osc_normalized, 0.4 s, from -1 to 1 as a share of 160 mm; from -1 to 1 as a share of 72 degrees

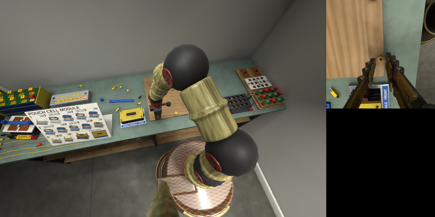R 421 192 62, 0 0 -100, -99 -10 0, 24. Camera 40 189 942, 45 -4 -89, -9 -100 0

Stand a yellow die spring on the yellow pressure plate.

[-0.005, -0.001, -0.046, 0.000, 0.000, 0.000, 0.64]
